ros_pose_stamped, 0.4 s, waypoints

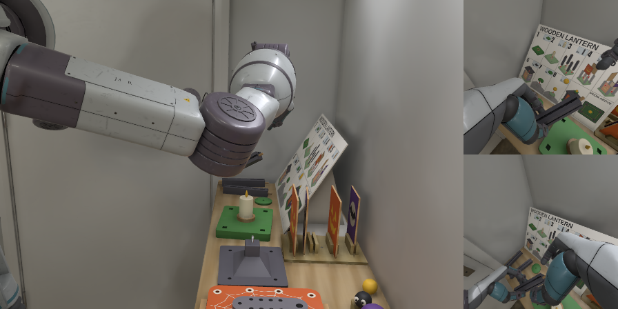R 662 358 1127, -40 48 -78, 91 29 -30, 38, tips 21 18 153, 21 98 155, 9 55 93. L 606 444 972, 20 -59 -78, -78 -58 24, 20, tips 21 -36 153, 29 -76 155, 5 -77 154. Base. Camera 335 -972 1414, 17 95 -27, 98 -17 2
right_pose: {position: {x: 0.6619, y: 0.3583, z: 1.1275}, orientation: {x: -0.594, y: -0.732, z: -0.064, w: 0.327}}
right_gripper: {position: 0.0380}
right_thumb: {thumb_x: 0.0214, thumb_y: 0.0180, thumb_z: 0.1533}
right_index: {index_x: 0.0214, index_y: 0.0982, index_z: 0.1548}
right_middle: {middle_x: 0.0086, middle_y: 0.0546, middle_z: 0.0928}
left_pose: {position: {x: 0.6059, y: 0.4445, z: 0.9715}, orientation: {x: 0.859, y: -0.390, z: 0.225, w: 0.242}}
left_gripper: {position: 0.0198}
left_thumb: {thumb_x: 0.0211, thumb_y: -0.0363, thumb_z: 0.1531}
left_index: {index_x: 0.0294, index_y: -0.0760, index_z: 0.1548}
left_middle: {middle_x: 0.0054, middle_y: -0.0770, middle_z: 0.1541}
base: {forward: 0.0000, left: 0.0000, turn_left: 0.000}

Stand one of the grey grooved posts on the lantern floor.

right_pose: {position: {x: 0.6617, y: 0.3582, z: 1.1273}, orientation: {x: -0.594, y: -0.733, z: -0.064, w: 0.326}}
right_thumb: {thumb_x: 0.0214, thumb_y: 0.0176, thumb_z: 0.1533}
right_index: {index_x: 0.0212, index_y: 0.0978, index_z: 0.1550}
right_middle: {middle_x: 0.0086, middle_y: 0.0547, middle_z: 0.0921}
left_pose: {position: {x: 0.6004, y: 0.4408, z: 1.0098}, orientation: {x: 0.784, y: -0.439, z: 0.270, w: 0.345}}
left_gripper: {position: 0.0052}
left_thumb: {thumb_x: 0.0234, thumb_y: -0.0610, thumb_z: 0.1453}
left_index: {index_x: 0.0296, index_y: -0.0597, index_z: 0.1489}
left_middle: {middle_x: 0.0060, middle_y: -0.0699, middle_z: 0.1511}
base: {forward: 0.0002, left: -0.0001, turn_left: 0.001}
